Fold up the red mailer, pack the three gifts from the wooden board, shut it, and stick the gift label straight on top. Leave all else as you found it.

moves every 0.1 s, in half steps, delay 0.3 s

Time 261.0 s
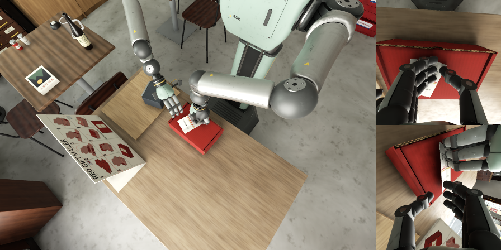C568 R470690347538571440538429441020t500481645i523518647m500518647r477518646e428608458 L501696338501600497575497434004t500512645i523490646m500490647r477490646e557591306

Lm500498501
Lt500500501
R501500501
hold
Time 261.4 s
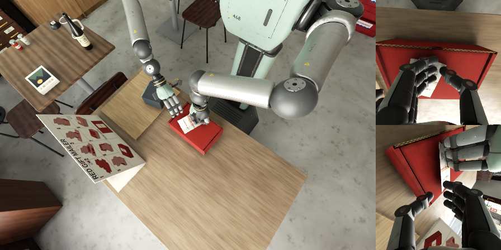C568 R471690347538571440538429441020t500481645i523518647m500518647r477518646e428608458 L501696338501600497575497434004t500511644i523490646m500490647r477490646e557591306

hold
hold
R503500497
R507504493
R513508488e500502479
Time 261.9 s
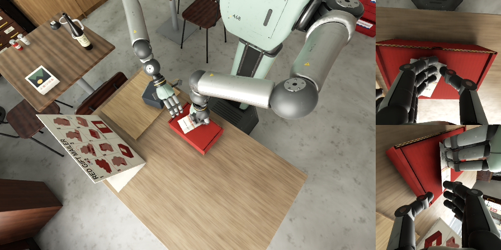C568 R470690347538571440538429441020t500481645i523518647m500518647r477518646e428608458 L501696338501600496576497435004t500511645i523490646m500490647r477490646e557591306

R518512481e500504470
R520514477
R521514478 Lt500501499m500499501
R521510478
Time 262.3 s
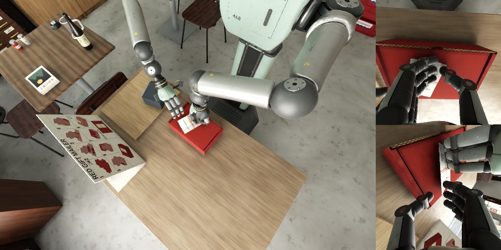C568 R472691346538571440538429441020t500481645i523518647m500518647r477518646e428608456 L501696338501600496576497435004t500511645i523490646m500490647r477490646e557591306

R517504480 Lr500491505
R515502481
R512502484 Lt500500501
R511500488
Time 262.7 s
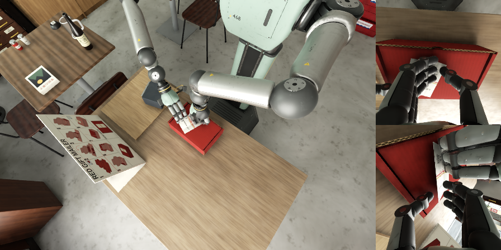C568 R476694341538571440538429441020t500481645i523518647m500518647r477518646e429610450 L501696338501600496575497434004t500512644i523490646m500490647r477490646e556591306

Lr500490504
R503500497 Lr500489504
hold
hold
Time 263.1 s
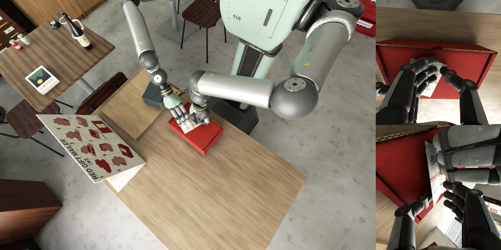C568 R478694338538571440538429441020t500481645i523518647m500518647r477518646e429611446 L501696338501600496575497434004t500512645i523490646m500490647r477491647e556591306

hold
R501500501t500501500i500498500m500497500r500499500 Lr500489504
R500502503t500504500i500495500m500494500r500496500
R500504503
R500504503t500504500i500495500m500494500r500496500 Lr500489504
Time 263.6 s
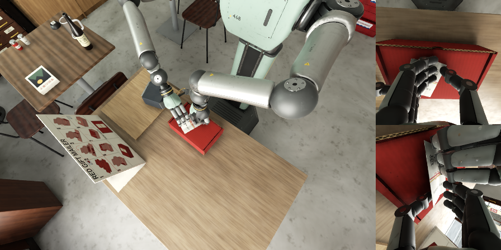C568 R478695337538571440538429441020t500481645i523518647m500518647r477518646e429612446 L501696338501600496575497434004t500512645i523490646m500490647r477491647e556591306

R498504504t500504500i500495500m500494500r500496500
R498504504t500504501i500495500m500494500r500496501
Rt500504501i500495500m500494500r500496501 Lr500488504
R501500501t500505500i500495500m500495499r500495500
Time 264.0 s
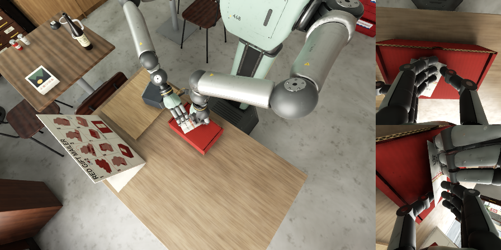C568 R478695338538571440538429441011t500484645i523513647m500512647r477514646e429612447 L501696338501600496575497434004t500512645i523490646m500490647r477490647e557591306

R500500500t500506500i500495500r500494500
Rt500506500m500499500r500494500
Rt500505497i500498498m500495498r500497498
Rt500510494i500496497m500491496r500495496
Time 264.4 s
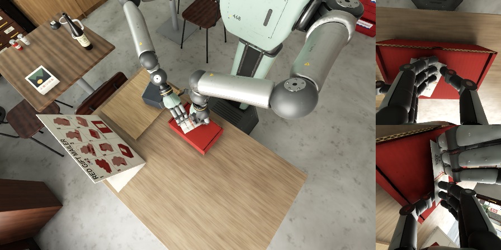C568 R477696339538571440538429441001t500488645i523508647m500507647r477510647e429612447 L501696338501600496575497434004t500512645i523490646m500490647r477490646e557591306

Rt500514491i500494496m500488494r500492495
Rt500514493i500495498 Lt500500499
Rm500488495
Li500501500
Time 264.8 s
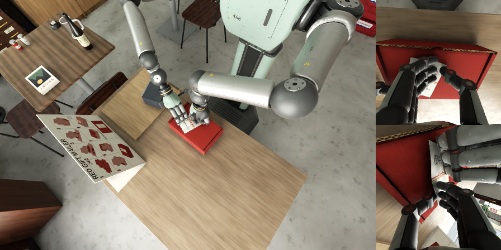C568 R477696339538570440538429441000t500491645i523505646m500507647r477507646e429612447 L501696338501600496576497435004t500512645i523490647m500490647r477490646e556591306

L506510500
L506508500
R500500500m500488495 L506506500t500500501m500500501
R501500499500498500500
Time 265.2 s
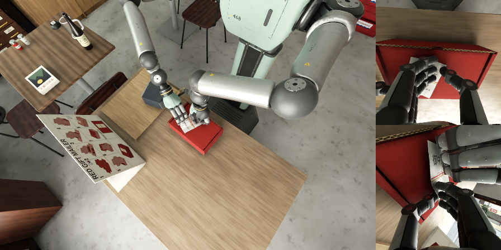C568 R478696339538570440539429441000t500493644i523503645m500506647r477506646e429612447 L501696338501600496575497434004t500512644i523490647m500490647r477490646e556591306

R502500496500494500500 L506504500
R505498493501492501500
R505500490501490501500 Li500502499m500501500
R506500489500488500500 Lr500491504
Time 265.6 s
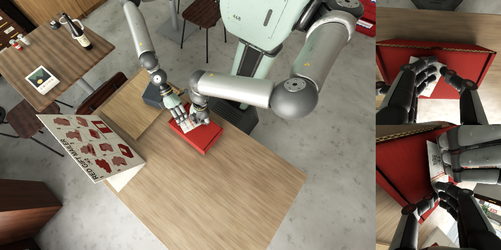C568 R478696339539570441539429441000t500493644i523503645m500506647r477506646e429612447 L501695337501600496576497435005t500512645i523489647m500489647r477489647e556591306

R506500489500488500500 Li500503498r500491503
R508500490500490500500
R509502492500494500500 Lr500491503
R509500495500496500500t500511495m500487494 Li500501500r500492503
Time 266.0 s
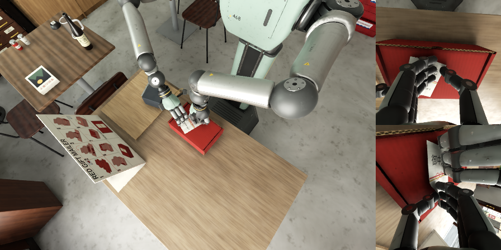C568 R478696337543571444543429444000t500494643i523503645m500506647r477505645e429611444 L501695338502600496576496435004t500512645i523488648m500490647r477488647e556591306

Li500499501
hold
hold
L503502500r500493503
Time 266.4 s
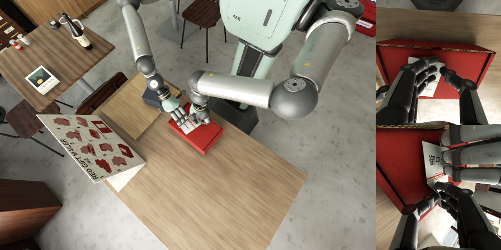C568 R478696336546571446546429446000t500494643i523502645m500506647r477505645e430611442 L501695337502600497576496435004t500512645i523491646m500490647r477489647e557591306

L503500500
Ri500499500 L503498500
L504494502501500499500r500494502
R507498499500498500500e501494489 L504492502
R507498496500494500500 L503494500r500499500
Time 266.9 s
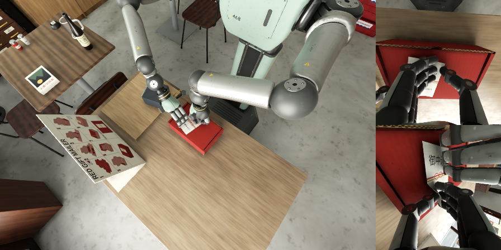C568 R478696336546571446547430447000t500493643i523502645m500506647r477505645e430611442 L501695337502600497576496435004t500512645i523490647m500490647r477488648e557590306

R507498496500490500500i500497499m500486493r500496499 Lr500504498
R507500496500490500500t500506497i500499499m500488494r500499500 Lr500506498
R509500495500488500500 Lr500505498
R509498495500488500500 Lr500503499
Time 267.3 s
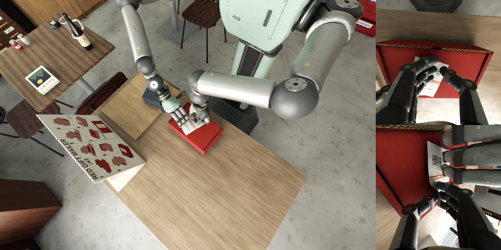C568 R479696335547571447548429448000t500494643i523503646m500506647r477504645e430610440 L501694338503600497576496435004t500512645i523490647m500490647r477483649e557590306

R507498496499490501500i500499500 L503498500r500502499
R507498496500492500500
hold
hold
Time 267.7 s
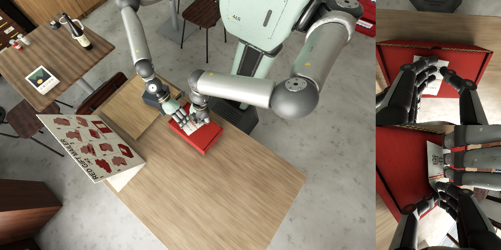C568 R480696334552571452552429452000t500493644i523503645m500506647r477504645e430610437 L501694337503600497576496435004t500512645i523490647m500490647r477489647e557590306

hold
hold
hold
hold
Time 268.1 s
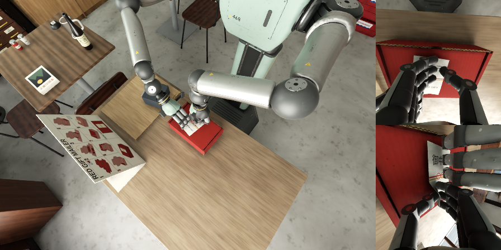C568 R481696334554570454553429454000t500493644i523503646m500506647r477504645e430610435 L501694337503600497576496435004t500512645i523490647m500490647r477490647e557590306

hold
R503500500500496503500 L501500501t500503500i500497500m500497500r500497500
R503500497500492503500 L497498506500500503500t500506500i500493500m500493500r500494500
R503498494500490500500 L494498508501500504500t500510500i500490500m500490500r500491500
R503498494500488500500 L491498508501500504500t500510500i500490500m500490500r500490500
R502498496500488500500 L490498509500500506500r500493500
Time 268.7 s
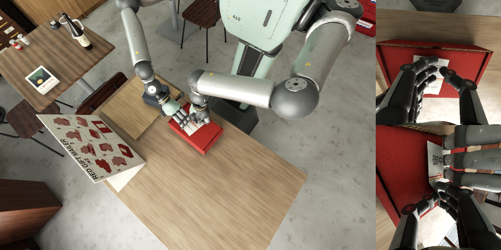C568 R481696334554571454554429455000t500493644i523503646m500506647r477504645e431609435 L501694337503600497576496435004t500512645i523490647m500490647r477489647e557590306

R502498496500488500500 L490498509500500506500
R503500497500488500500 L491498508501500504500
R502500496501492501500m500487494r500499500 L493496507501500504500
R503498497501496501500 L497498506
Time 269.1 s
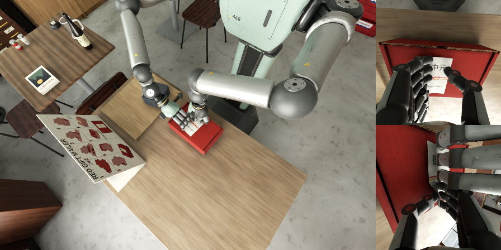C568 R481696333557571459558429459000t500493644i523503646m500506647r477504645e431609431 L499694339499600498576499434024t500522645i523479647m500479647r477480647e556590307

L500498503
hold
hold
hold
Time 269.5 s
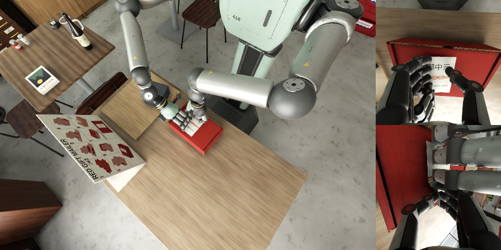C568 R481696332560571463560430463000t500493644i523503646m500506647r477504646e432608428 L497694341497600498575501434028t500523645i523478647m500478647r477478647e556591307

R501498501500502500500
hold
R503498503500504500500 L503500500
L503502500
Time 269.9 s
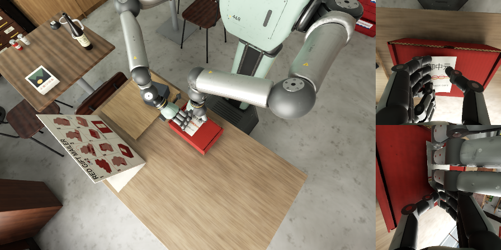C568 R481696332560571463561430463000t500493644i523503646m500506647r477504646e432608428 L496694341497600498576501434028t500524645i523478647m500478647r477478647e556591307

L503504500
Rt500506498m500487493r500499499 L501508501
L501510501
L503510500
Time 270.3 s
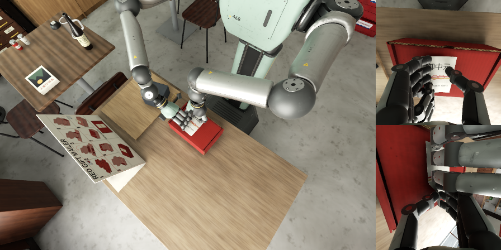C568 R481696332559571462560430461000t500493644i523503646m500506647r477504646e432608429 L496694341497600498576501434028t500524645i523478647m500478647r477478647e556591307

L503510500
L504510499
L504512499
Lr500499501
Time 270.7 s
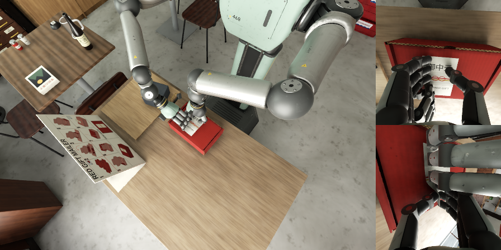C568 R481696332559571462560430461000t500492644i523503646m500506647r477504645e432608429 L496695341496600498575502434028t500523645i523478647m500478647r477479646e555592307

Lt500501500
Rm500488494r500499500
hold
Rt500507497
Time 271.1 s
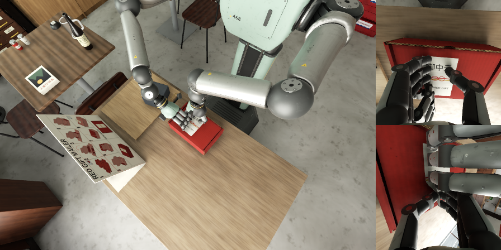C568 R481696332559571462560430461000t500492644i523503646m500505647r477504645e432608429 L496696341496600498575501434027t500523645i523478647m500478647r477478646e555592307

hold
Lr500499502
Lt500501501
R500496500
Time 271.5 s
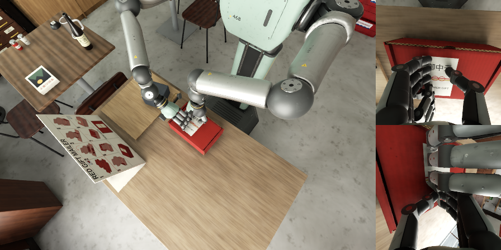C568 R481696332559571462560430461000t500492644i523503646m500505647r477505646e432608429 L496696341496600498575501434027t500523644i523478647m500478647r477478646e555592307

hold
Lr500498501
Lt500501501
hold
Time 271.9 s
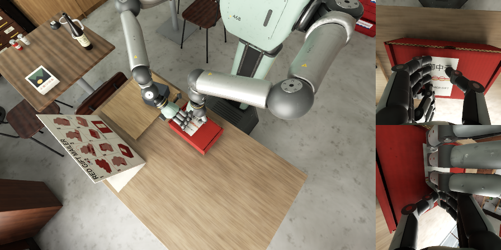C568 R481696332559571462560430461000t500492644i523503646m500505647r477505646e432608429 L496696341496600498575502434028t500524645i523478647m500478647r477479646e555592307

R500494500t500504499m500494498r500499500 Lr500498501
Rt500501500m500499500r500499500
R501492499t500499500i500501500m500501500r500501500 Lr500497501
R504492499 Lt500502501
R504492499t500500499i500502500m500501499r500502500
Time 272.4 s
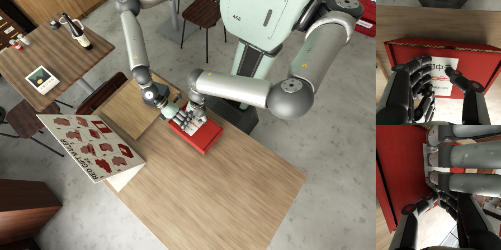C568 R481696332559571462560430461000t500492644i523503646m500505647r477505646e432608429 L496696341496600498576501434027t500523645i523478647m500478647r477478646e555592307

R503494500t500500499i500502500m500502500r500502500
R501494499t500497499i500506500m500506500r500506500 Lr500497502
R503494497t500493498i500512500m500510500r500509500
R503494497t500489498i500514500m500512500r500512500
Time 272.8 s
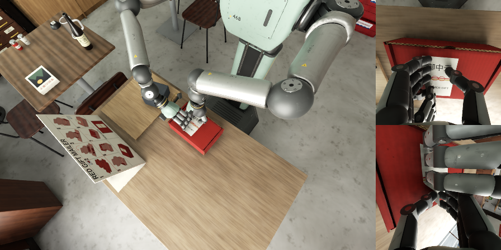C568 R482695332559571461560430461001t500488646i523505646m500506647r477506646e432608429 L496696341496600498576501434027t500523645i523478647m500478647r477478646e555592307

R503494497t500486498i500514501m500512500r500513501
R503494500t500487498m500509500r500510501 Lt500503502
R503496500t500490498
R499496501t500493499i500503500r500503500 Lr500497501
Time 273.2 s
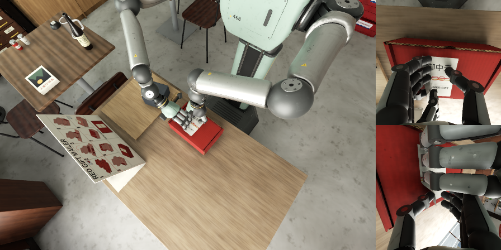C568 R482694332559571462560430461017t500481645i523514646m500515646r477514646e432607428 L496696341496600498576501434027t500523645i523478647m500478647r477478647e555592307

R494498505
R488500508t500497501 Lt500504501
R484500512t500499501
R481498515t500500501 Lr500499500
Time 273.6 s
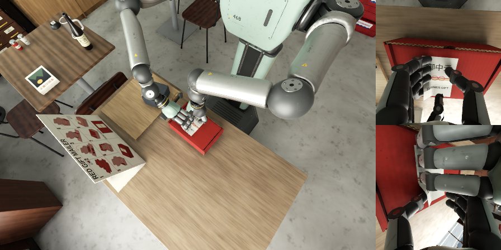C568 R483693331559571462559429462036t500470643i523523647m500523647r477523647e432607428 L496696341496600498576501435027t500523645i523478647m500478647r477478647e555592307

R478496517t500500501 Lt500504501
R485496516500500500500t500502501
R489496512t500505501e498490510
R494496508 Lr500500501
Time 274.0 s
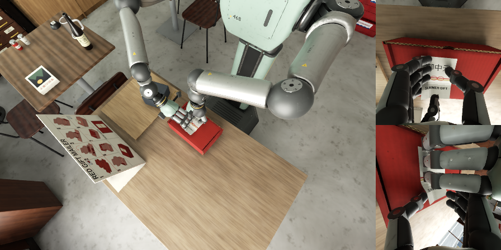C568 R480693333559571461559429461037t500469644i523524647m500524647r477524647e431607431 L496696340496600498575501434027t500523645i523478647m500478647r477477647e555592307

Rt500504500
hold
Lr500501500
hold
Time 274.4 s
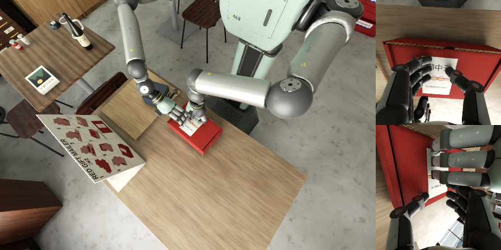C568 R477692336559571461559429462034t500472645i523524647m500524647r477524647e430605434 L496696341497600498575501434028t500524645i523478647m500478647r477477647e555592307

hold
hold
R503500500
hold
R503500500
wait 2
